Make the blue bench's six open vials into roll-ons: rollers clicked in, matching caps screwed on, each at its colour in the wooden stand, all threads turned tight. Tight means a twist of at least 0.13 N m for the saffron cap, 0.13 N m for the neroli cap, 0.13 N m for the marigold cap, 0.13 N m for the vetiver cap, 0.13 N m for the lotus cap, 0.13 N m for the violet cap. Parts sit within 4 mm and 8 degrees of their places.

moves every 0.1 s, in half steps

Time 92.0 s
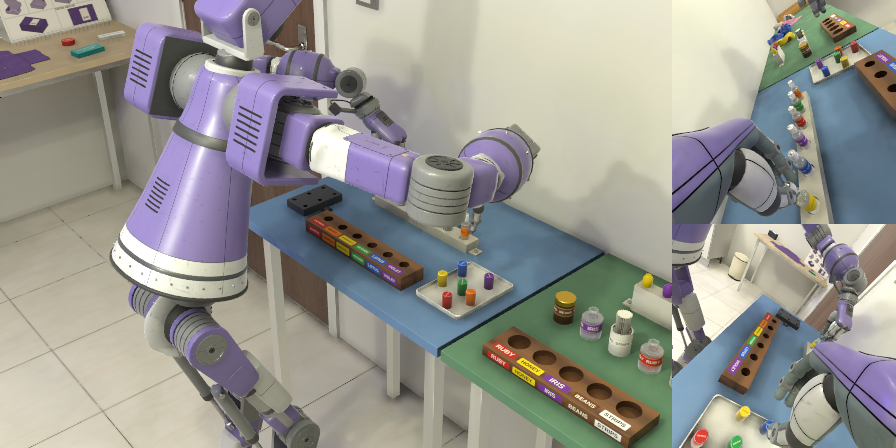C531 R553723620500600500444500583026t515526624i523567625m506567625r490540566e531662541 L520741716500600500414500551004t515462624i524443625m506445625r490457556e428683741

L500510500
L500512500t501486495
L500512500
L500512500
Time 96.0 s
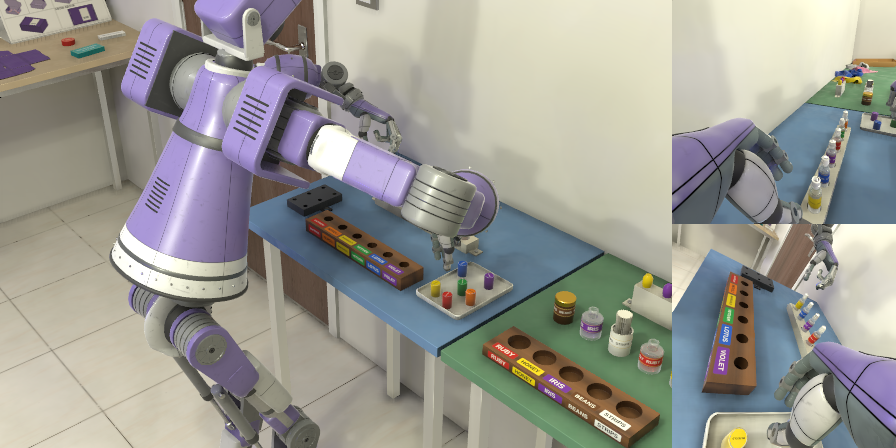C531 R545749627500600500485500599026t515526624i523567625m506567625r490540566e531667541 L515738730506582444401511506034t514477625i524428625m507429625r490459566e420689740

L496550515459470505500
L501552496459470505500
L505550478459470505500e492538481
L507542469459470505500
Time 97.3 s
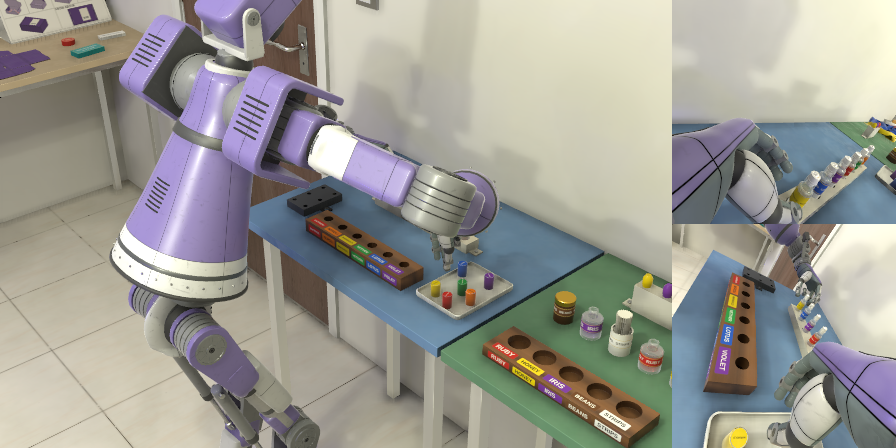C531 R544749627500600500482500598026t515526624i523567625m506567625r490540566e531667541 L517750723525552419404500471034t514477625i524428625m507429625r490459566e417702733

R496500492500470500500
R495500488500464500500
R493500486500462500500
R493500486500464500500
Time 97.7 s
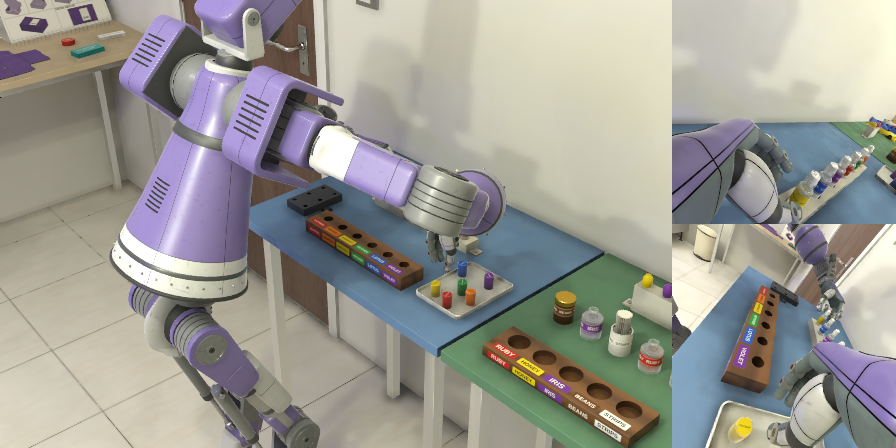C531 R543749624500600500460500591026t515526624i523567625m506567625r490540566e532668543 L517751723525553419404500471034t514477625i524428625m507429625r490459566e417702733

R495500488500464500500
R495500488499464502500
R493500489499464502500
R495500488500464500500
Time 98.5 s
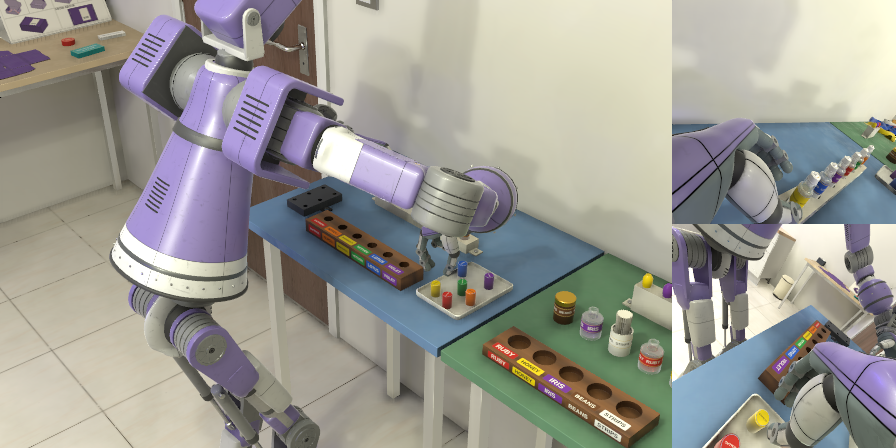C531 R541749619500600500419500559026t515526624i523567625m506567625r490540566e536670548 L517750724525553419404500471034t514477625i524428625m507429625r490459566e416702733

R495500491500470500500 L502496501
R496500492499476502500 L503506490502502501500
R498500496
R500500500498494499500
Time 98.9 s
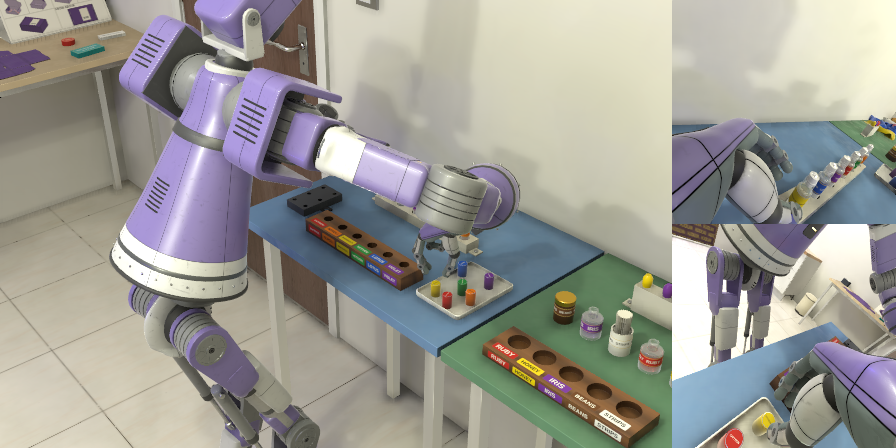C531 R540749618499600500410499544026t515526624i523567625m506567625r490540566e537671550 L518750723524553419404499472034t514477625i524428625m507429625r490459566e417702733

L500500500
R500500500500500500500
hold
hold
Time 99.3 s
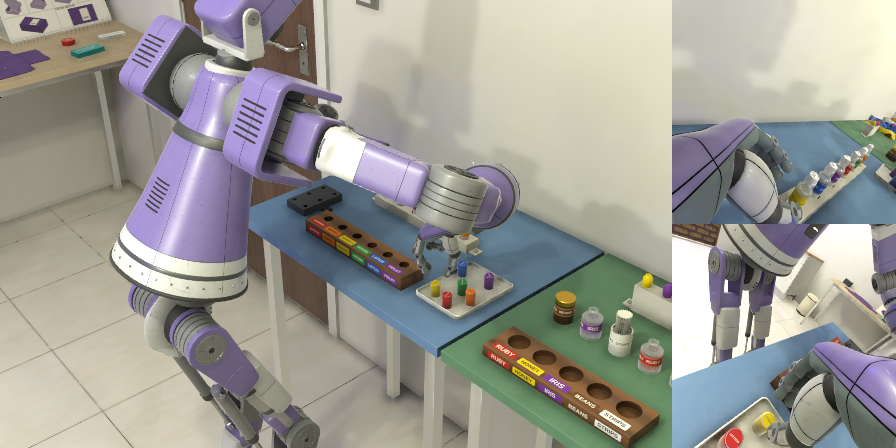C531 R540749618500600500410500544026t515526624i523567625m506567625r490540566e537671550 L518750723524553419404500472034t514477625i524428625m507429625r490459566e417702733

R501516498 L504504493
R501530498 L504508485
R500540497 L506514477
R500538500 L509516474500498497500
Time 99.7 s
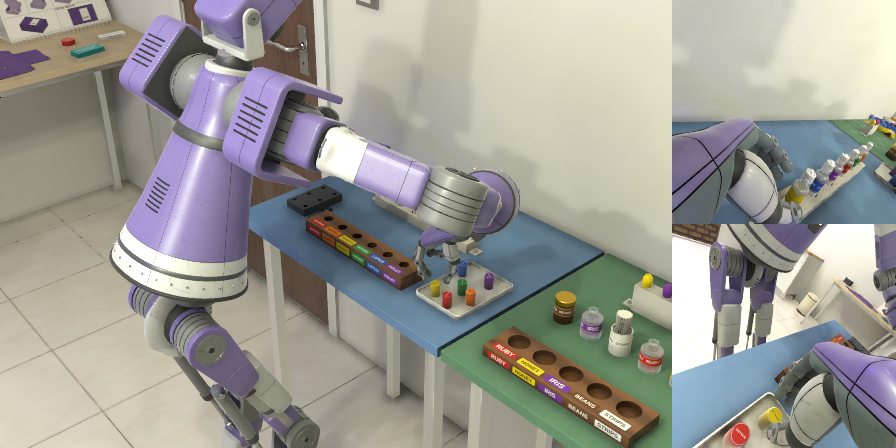C531 R540754617499600500410500544026t515526624i523567625m506567625r490540566e538673551 L518752721524553419404499472034t514477625i524428625m507429625r490459566e417703733

R500532500 L509514476
R500522500 L505508484
R500512500 L502504491
hold
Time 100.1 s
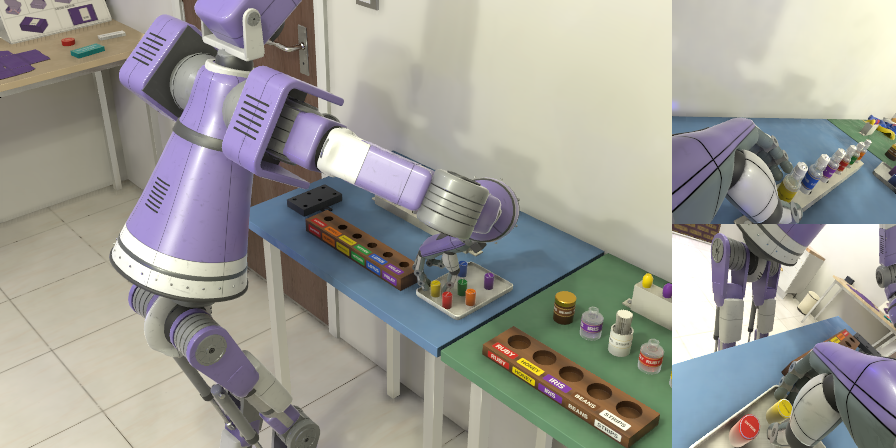C531 R540759617500600500410500544026t515526624i523567625m506567625r490540566e538675553 L520754717525553419404501471034t514477625i524428625m507429625r490459566e417705731

hold
hold
Rt500505500i500495500m500495500
hold
Rt500505500m500494500
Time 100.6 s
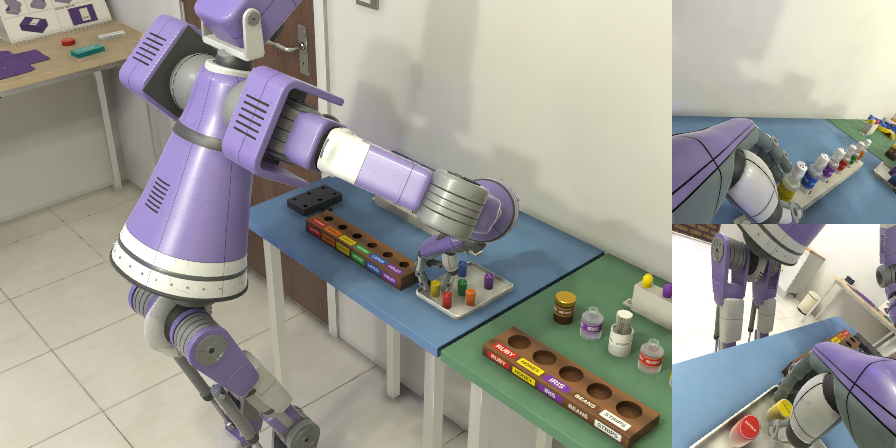C531 R540759617500600500410500544018t515530624i523563625m506563626r490540566e538675553 L520754717525553419404501471034t514477625i524428625m507429625r490459566e417705731

Rt500504500i500495500m500495500
Rt500503499i500498500m500498499
Rt501511496i500495498m500495497r500500498
Rt502519493i499493497m499492496r500500497
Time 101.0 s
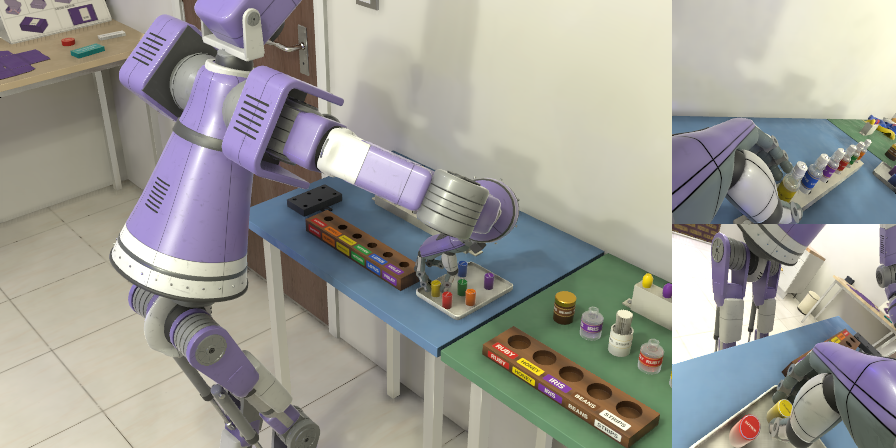C531 R540759617500600500410500544014t515532624i524561625m507561625r490540565e538675553 L520754717525553419404501471034t514477625i524428625m507429625r490459566e417705731

Rt502520493i499491497m499491496
R500492500i498491497m499490496r500500497
R500480500500498500500i498490497r500500497
R500460500500496500500
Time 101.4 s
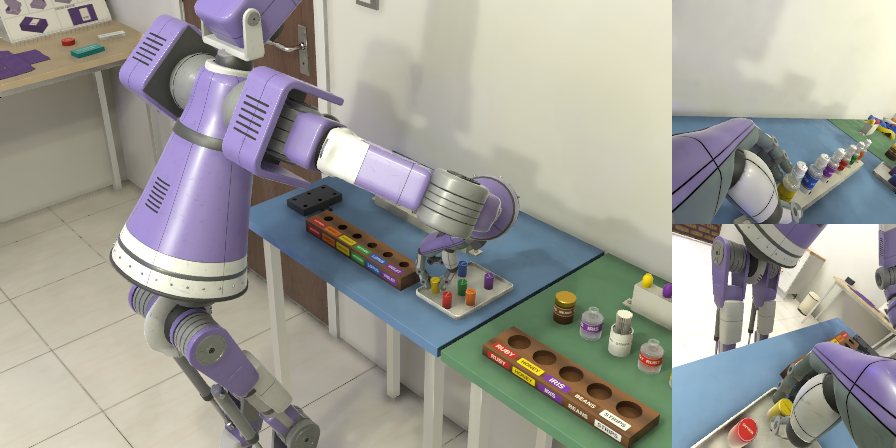C531 R540757617500600500410500543012t515534623i524561625m505561625r490540561e538674552 L520754717525553419404501471034t514477625i524428625m507429625r490459566e417705731

R500440500501494498500r500500497
R499420504500494500500
R497408516500492500500r500501497
R492416538500492500500
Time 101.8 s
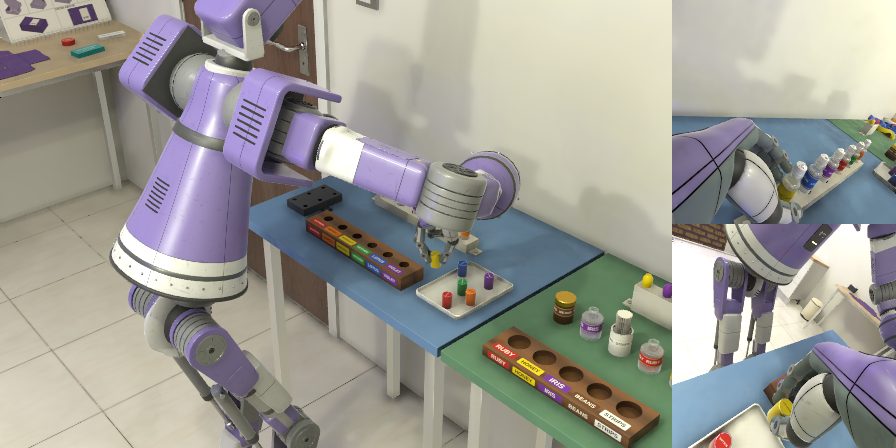C531 R540740619501600500408500539012t515534624i524560625m505560625r490541558e537670549 L520754717525553419404501471034t514477625i524428625m507429625r490459566e417705731

R487438570500492500500e527496543
R482466591499492502500r500501498e540508571
R480486603499492502500
R479498604500494500500
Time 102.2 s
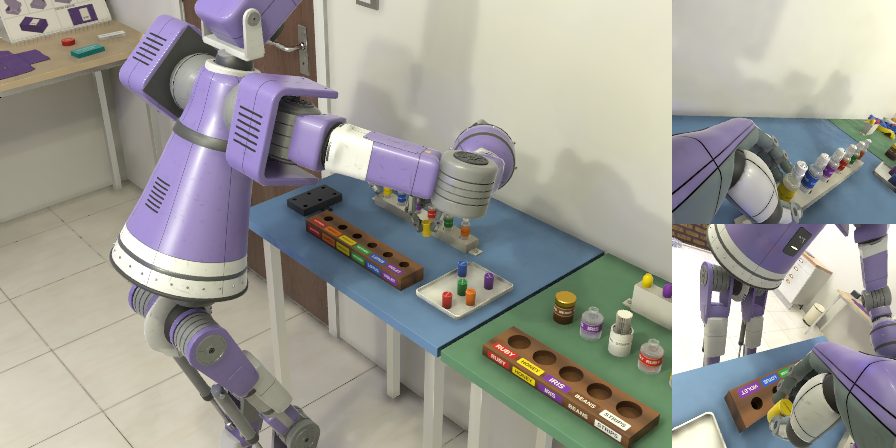C531 R536734638500600500406500533012t515534624i524560625m505560625r490542556e544671562 L520754717525553419404501471034t514477625i524428625m507429625r490459566e417705731

R478500606501494498500m500491496r500501499
R479502602500494500500
R479500604500492500500e517512602
R479500607503492500500e512508605
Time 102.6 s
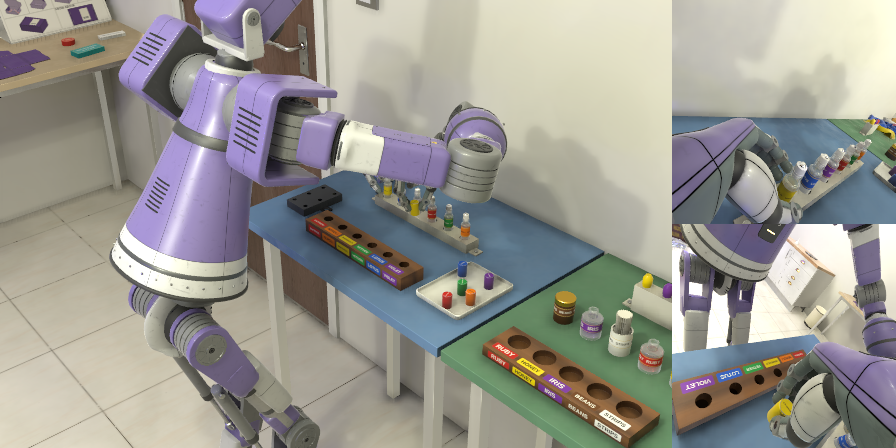C531 R531734660500600499404500528012t515534624i524560625m506560625r490543555e549675582 L520754717525553419404501471034t514477625i524428625m507429625r490459566e417705731

R478500606501494498500
R478502603500494500500
R479498604500492500500
R480500603503492500500
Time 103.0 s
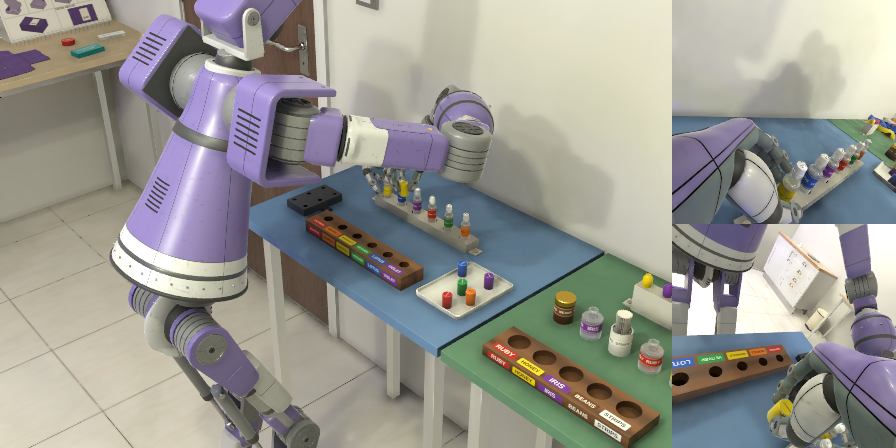C531 R527734681500600499403500523012t515534624i524560625m506560625r490543555e548677605 L520754717525553419404501471034t514477625i524428625m507429625r490459566e417705731

R479500604503494500500e474498608
R478500603501494498500
R479500604501492498500
R477502600501492498500
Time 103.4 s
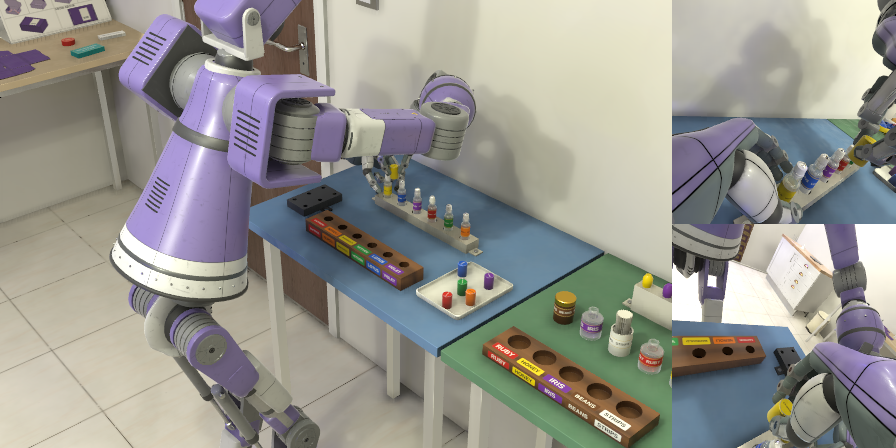C531 R523734703500600500402500518012t515534624i524560625m506560625r490543555e541677628 L520754717525553419404501471034t514477625i524428625m507429625r490459566e417705731

R482504589501494498500
R487510567501494498500
R494518539
R498518519
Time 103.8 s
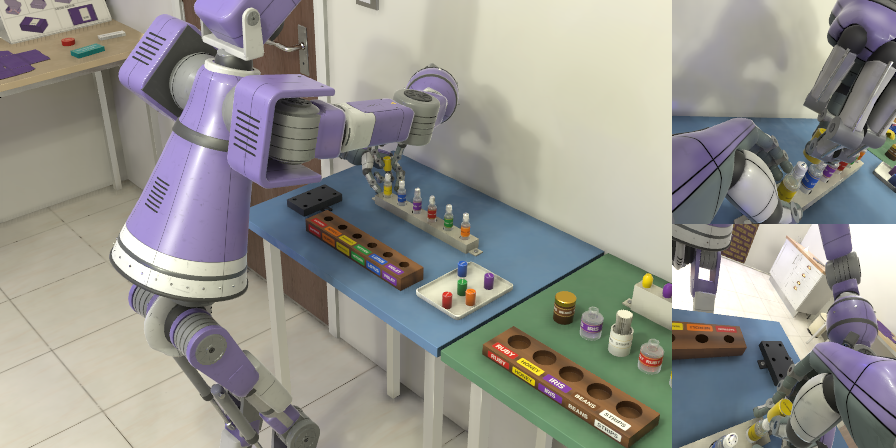C531 R520736715500600500401500515012t515534624i524560625m506560625r490543555e529677645 L520754717525553419404501471034t514477625i524428625m507429625r490459566e417705731

R499510507500500500500
R500502503t500518494i498490496
hold
hold
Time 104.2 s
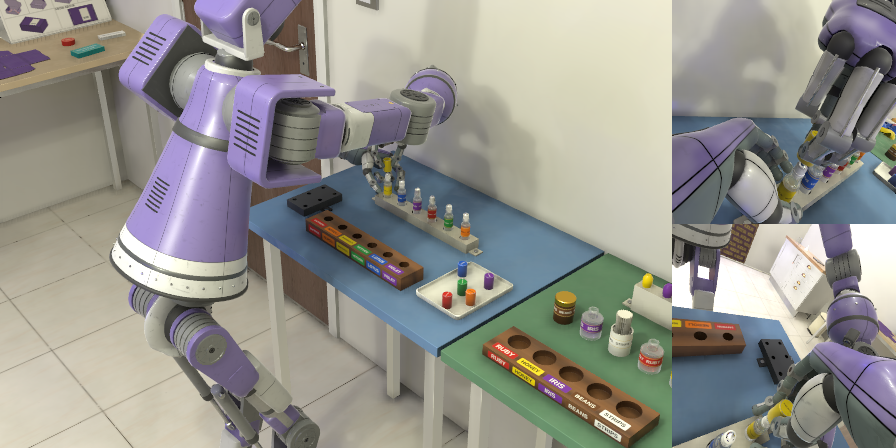C531 R520737716500600500401500514012t514533624i523560625m506561625r490543555e527678647 L520754717525553419404501471034t514477625i524428625m507429625r490459566e417705731

R501502498 Lt501493500i500505500m499505500
R501508498
R500512500t503519493i499492497 Lt500493500i500505500m500506500
R502512501 Lt500494500i500506500m500505500
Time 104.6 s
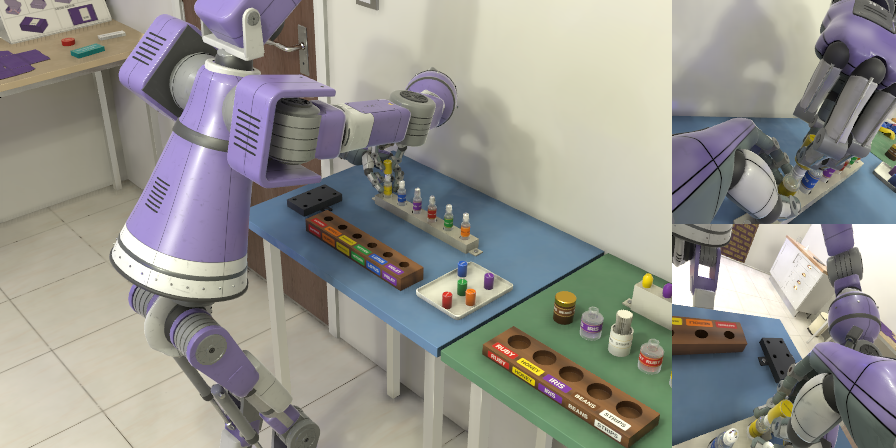C531 R520739715500600500401500515012t513533624i523559624m506561625r490543555e527678647 L520754717525553419404501471022t515471625i524434626m506435626r490459566e417705731

R502512501 Lt500494500i500505500m500505500
R500512500 Lt500494500i500506500m500506500
R500512500501500498500 Lt500499499i500506499m500501499
R500512500 Lt500495498i500502499m500502499
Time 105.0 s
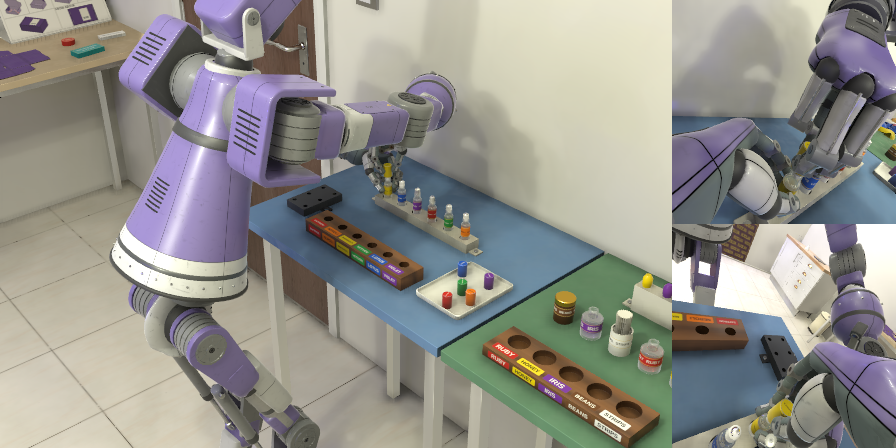C531 R520741716500600500401500514012t514534623i524560625m506561625r490543555e526680647 L520754717525553419404501471016t515469625i524439626m506437626r490459566e417705731

R500512500 Lt501489497i499502499m500504498r500500499
R500512500 Lt501484496i499504499m500506498r500500497
R500512500 Lt501484495i499506498m500507497
R500512500t504518494i498491497 Lt501486496r500500497
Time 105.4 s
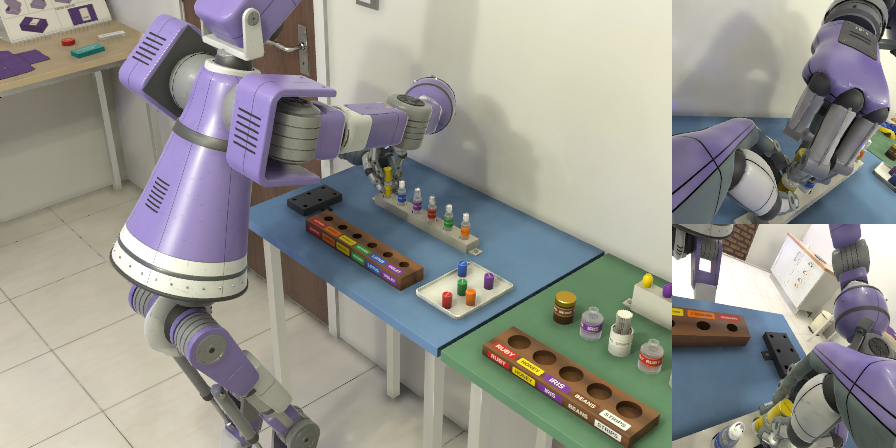C531 R520744715500600500401500515012t514534623i524559624m506561625r490543555e525681647 L520754717525553419404501471014t515467625i524438625m507437625r490459563e417705731

R500512500 Lm499507497r500500497
R500512500 Lt502486496
R500500500 Lr500500497
hold
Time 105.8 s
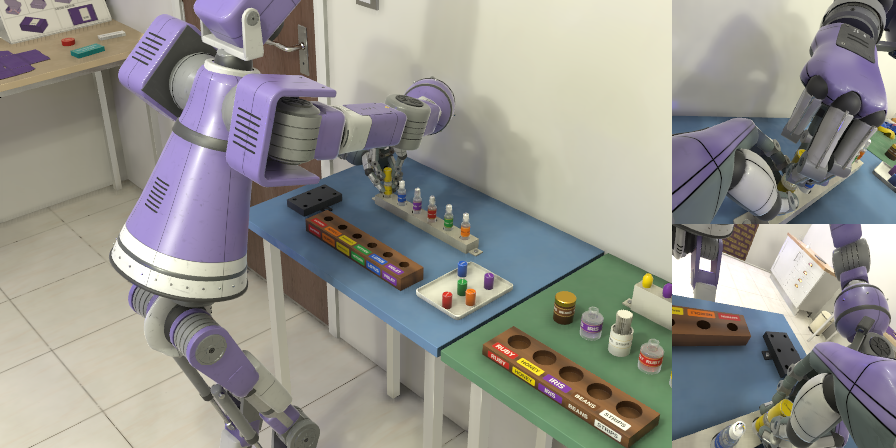C531 R520744715500600500401500515012t515533624i524559624m506561625r490543555e524681648 L520754717525553419404501471014t515467625i524439625m506437625r490459560e417705731

Lr500499497
L500500500
hold
Lr500499498
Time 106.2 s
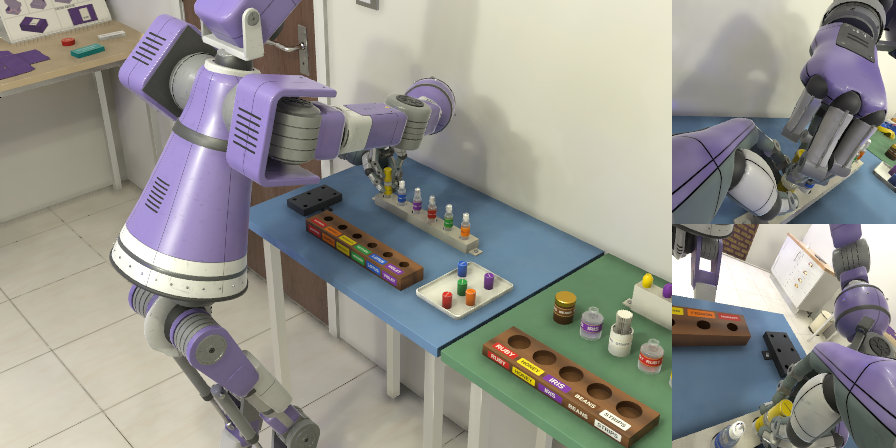C531 R520744716500600500401500515012t515533624i524559624m506561625r490543555e525681648 L520754717525553419404501471014t515467625i524439625m506437625r490458558e417705731

R500500500500506500500t503521492i498490496m500490496
R500500500500528500500t503522491
R503500500500554500500t503518494i498492497m500491497
R504500498500580500500t503517494
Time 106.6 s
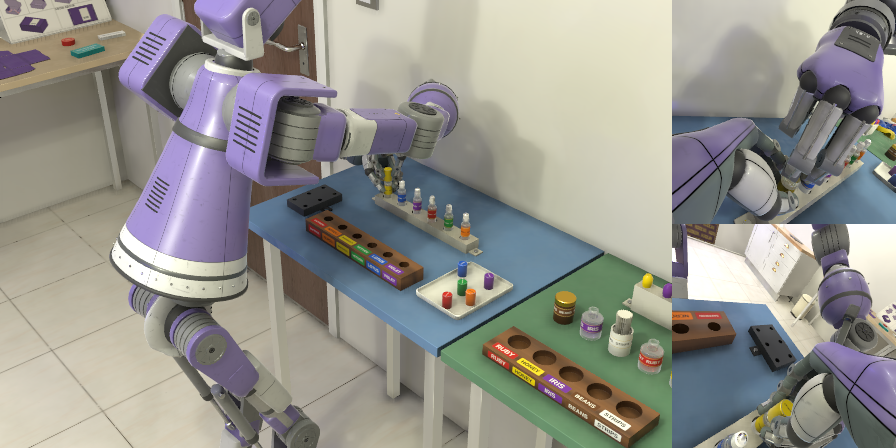C531 R520744716501600500408501539012t514534624i524559624m506561625r490543555e530683641 L520754717525553419404501471014t515466625i524438625m506437625r490458556e417705731

R501500498500598500500t504519493i498491496m500490495e564502403
R500502497502596501500t504522492i498489496m500489495
R500502497502590501500
R498502499502582501500
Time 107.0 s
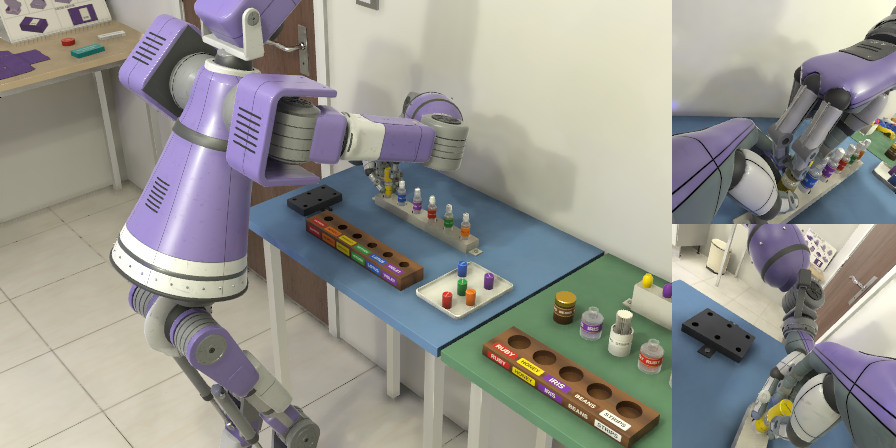C531 R520744715500600499451501587011t515534624i524559624m506561625r490543555e541682625 L520754716525553419404501471014t515466625i524438625m506437625r490458556e417705731

R500502500500580500500
R500502500500578500500
R498502499500584500500
R500502500500592500500
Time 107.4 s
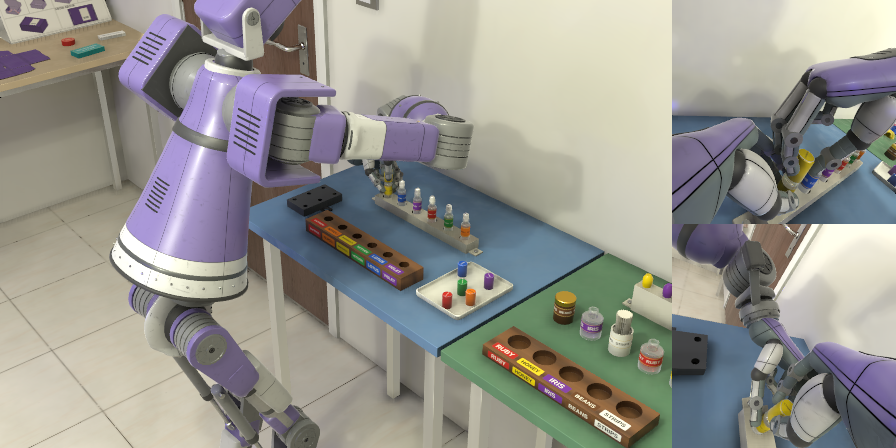C531 R520744715500600499507501600011t515534624i524559624m506561625r490543555e543680621 L520754716525553419404501471014t515466625i524438625m506437625r490458556e417705731

R502502501501598498500
R502500501501604498500
R500500500500612500500
R500502500500612500500
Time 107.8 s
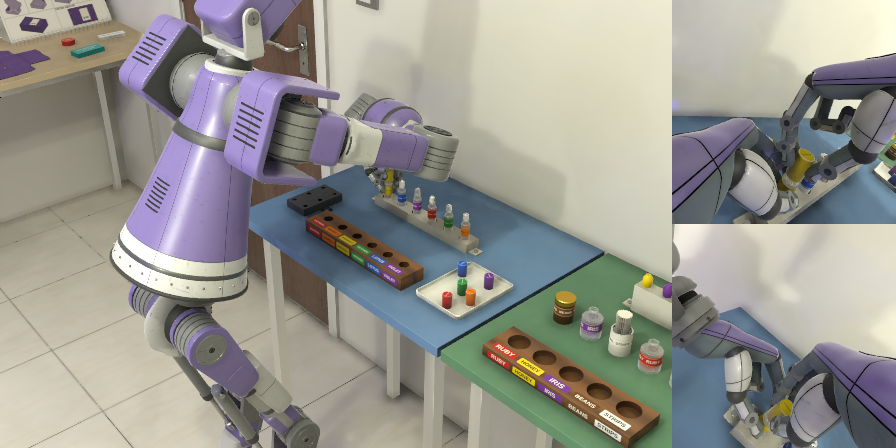C531 R520744715499600501572500569011t515534624i524559624m506561625r490543555e537689628 L520754717525553419404501471014t515466625i524438625m506437625r490458556e417705731

R500502500498610499500e437526577
R500502500498614499500
R498502499497614500500e424502583
R496502499497612500500e430472585
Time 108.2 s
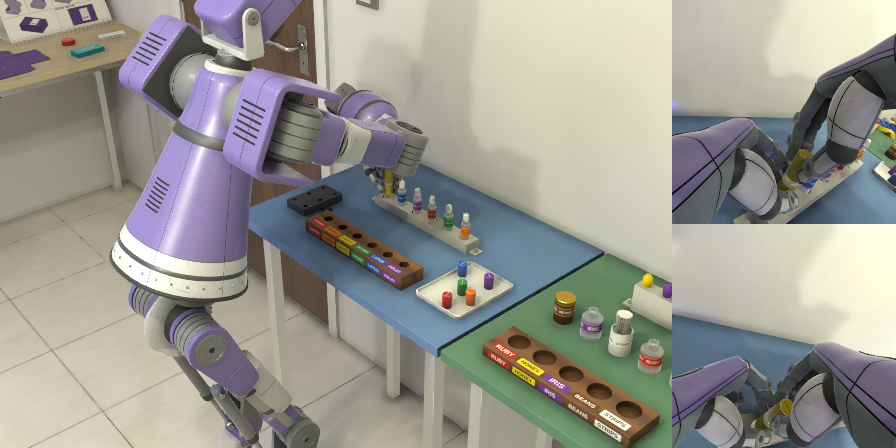C531 R520744715499600500600501496011t515534624i524559624m506561625r490543555e523693643 L520754716525553419404501471014t515466625i524438625m506437625r490458556e417705731

R498502499498604499500e437450580
R500502500498592499500e440454567
R500500500500568500500
R500500500500536500500
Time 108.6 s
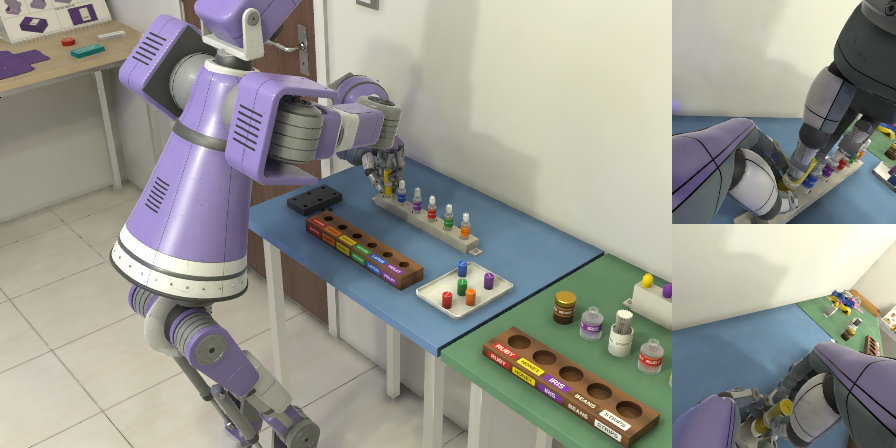C531 R520744716500600500582500442011t515534624i524560625m506561625r490543555e511685657 L519754716525553419404501471014t515467625i524438625m506437625r490458556e417705731

hold
hold
R498500499500498500500t502518494i498491497m500491496
R498498499500496500500t501507498i499496499m500496499
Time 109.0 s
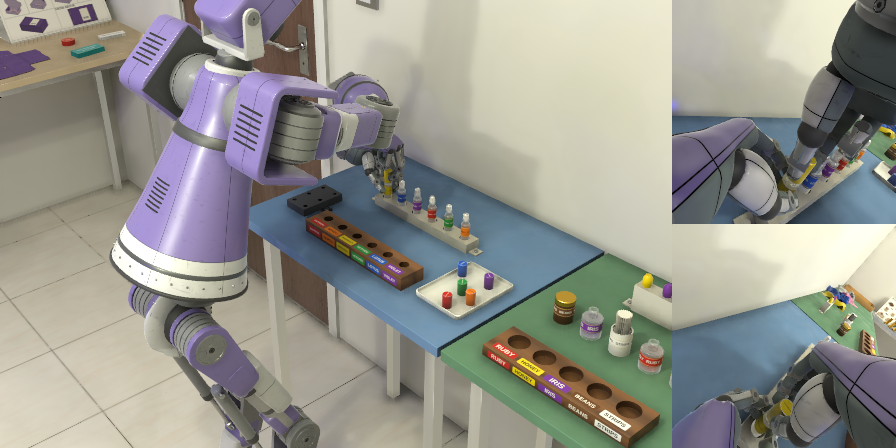C531 R520744716500600500581500441012t515534624i524560625m506561625r490543555e510685658 L520754716525553419404501471014t515467625i524438625m506437625r490458556e417705731

R498498499500492500500t500499500i500501500m500501500
R500498500500486500500t500499500i500501500m500501500
R500500500500468500500t500499500i500501500m500502500
R500500500500448500500t500498500i500502500m500502500e543492473
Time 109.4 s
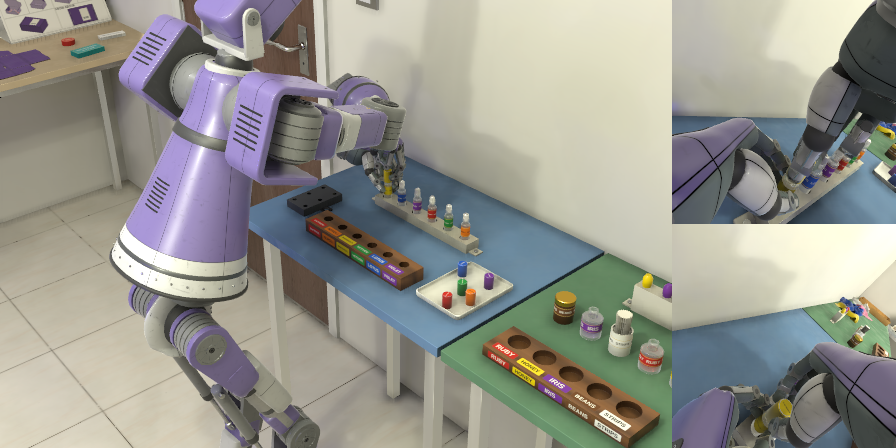C531 R520744716500600500590500456016t515531624i524562625m506563626r490543555e513685655 L520754717525553419404501471014t515467625i524438625m506437625r490458556e417705731

R501500498500424500500
R501500498500404500500
R501502498500394500500e579478438
R501500498500392500500
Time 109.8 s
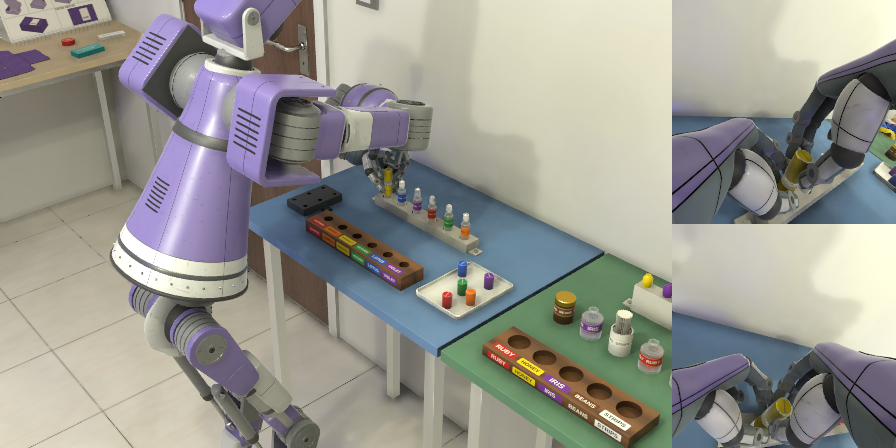C531 R520744715501600500598499522019t515530624i524564625m506564626r490543555e527682645 L520754717525553419404501471014t515467625i524438625m506437625r490458556e417705731

R501498498499392502500
R500498500499392502500e560468430
R500500500500392500500
R500500500502390501500e542464439
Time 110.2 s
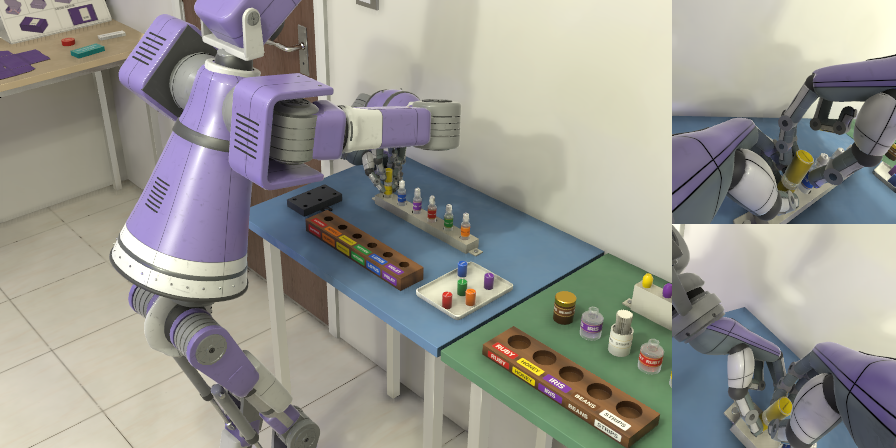C531 R520744715501600499555500583019t515530624i524564625m506564626r490543555e539676632 L520754717525553419404501471014t515467625i524438625m506437625r490458556e417705731

R501500498500392503500i499499499
R502500501499396502500i499498499e521444478
R503500503500414503500
R503496505502430501500m500500499
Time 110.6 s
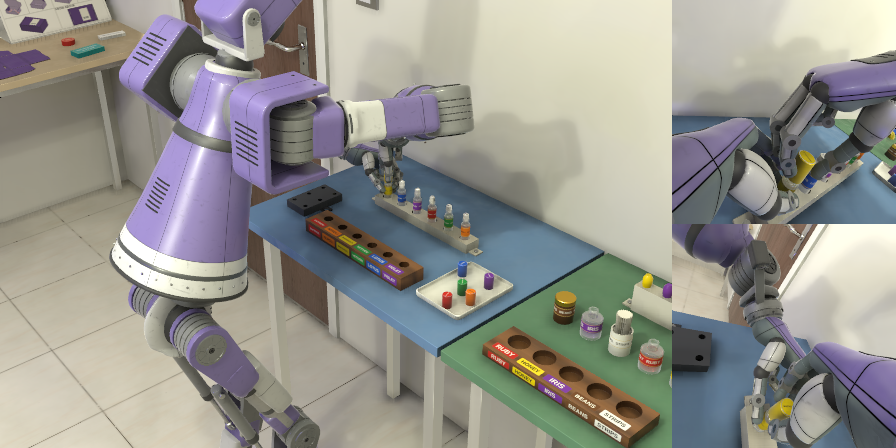C531 R520744715500600499490501599019t515530624i523564625m506565626r490543555e544666626 L520754717525553419404501471014t515467625i524438625m506437625r490458556e417705731

R505496504502442501500
R503498503500444500500
R500500503500436500500e491570495
R499500502500430500500e483592502
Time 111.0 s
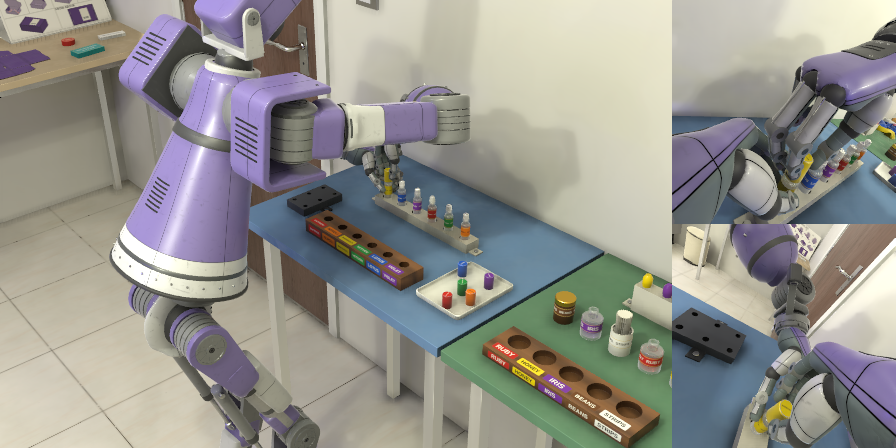C531 R520744715501600500450500587019t515530624i523563624m506565625r490543555e543670626 L520754717525553419404501471014t515467625i524438625m506437625r490458556e417705731

R501502498500424500500i501500500
R501502498500410500500
R500498503500402500500r500499502
R499502502500406500500t500499500 Li499507498r500499500
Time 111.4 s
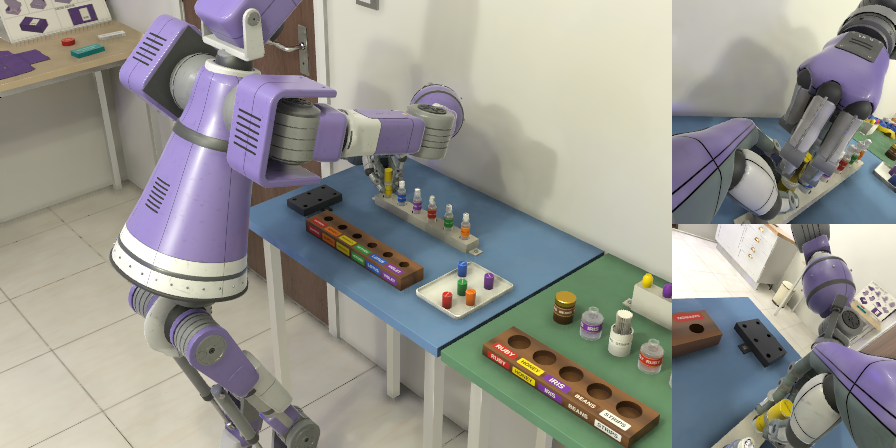C531 R521744715500600500409500541019t515530624i524563624m506565625r490542556e535681636 L520754717525553419404501471014t515467625i524438625m506437625r490458556e417705731

R499500502500422500500r500499502
R500500500498454499500i499501500r500499504
R500498500i499502501r500499505
Rr500499506
